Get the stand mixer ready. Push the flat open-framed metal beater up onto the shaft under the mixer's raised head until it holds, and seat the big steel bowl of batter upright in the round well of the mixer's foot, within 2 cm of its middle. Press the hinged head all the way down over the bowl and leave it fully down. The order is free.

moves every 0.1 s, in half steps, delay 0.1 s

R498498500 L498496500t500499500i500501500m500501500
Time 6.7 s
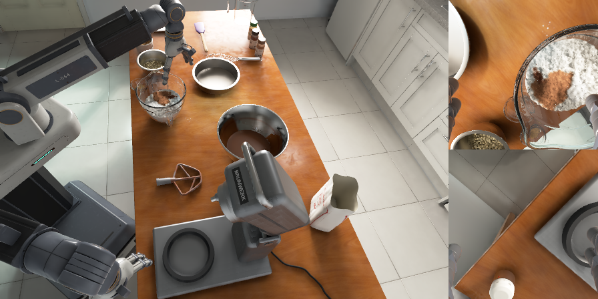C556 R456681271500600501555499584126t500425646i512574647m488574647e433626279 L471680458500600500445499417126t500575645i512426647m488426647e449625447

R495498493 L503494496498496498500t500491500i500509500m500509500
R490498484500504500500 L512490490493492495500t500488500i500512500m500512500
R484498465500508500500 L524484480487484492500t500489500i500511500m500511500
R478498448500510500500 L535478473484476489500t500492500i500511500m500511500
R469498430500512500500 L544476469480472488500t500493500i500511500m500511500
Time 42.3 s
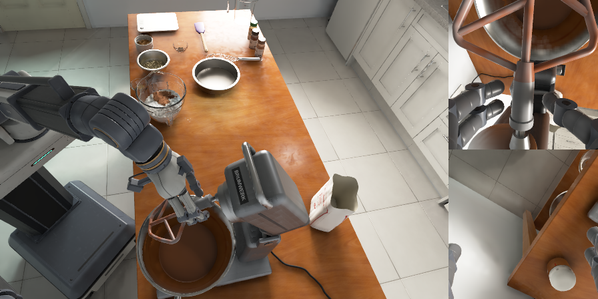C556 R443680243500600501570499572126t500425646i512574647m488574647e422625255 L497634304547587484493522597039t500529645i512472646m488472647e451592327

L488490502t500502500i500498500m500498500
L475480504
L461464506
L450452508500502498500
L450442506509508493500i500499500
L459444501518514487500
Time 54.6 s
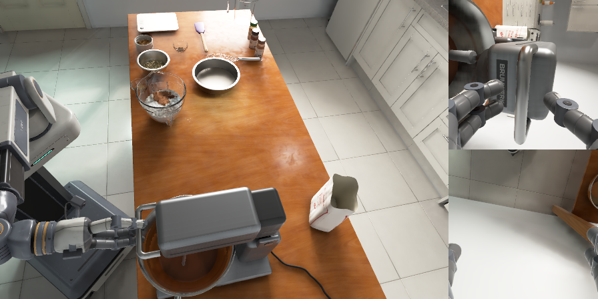C556 R395680216500600501590499543126t500425646i512574647m488574647e379626234 L464644293595526519525403505052t500535645i512466647m488466647e395633304

L446442505
L456436509
L464442508
L474456508
L481470505
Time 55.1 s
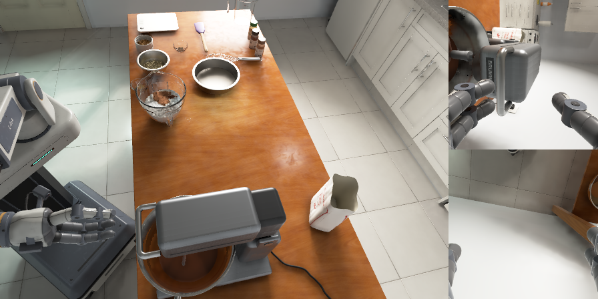C556 R395680216500600501590499543126t500425646i512574647m488574647e379626234 L452631294595526518526404506059t500539645i512463646m488463646e386622305

L491484505
hold
hold
hold
hold
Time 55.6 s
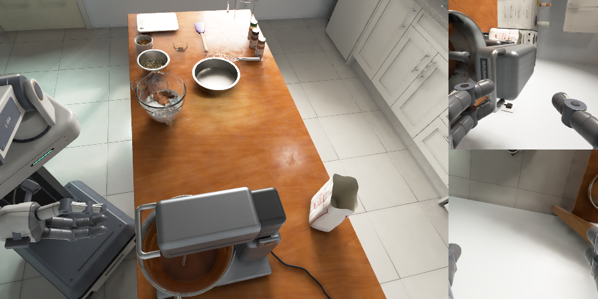C556 R395680216501600501590499543126t500425646i512574647m488574647e379626234 L451629294595526519525403505059t500539645i512463646m488463646e385621305

hold
hold
hold
hold
hold
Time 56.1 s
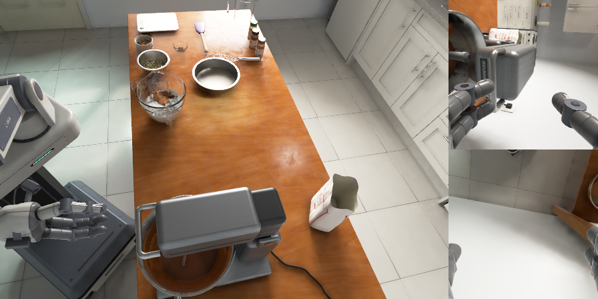C556 R395680216501600501590499543126t500425646i512574647m488574647e379626234 L451629294595526519525403505059t500539645i512463646m488463646e385621305

done
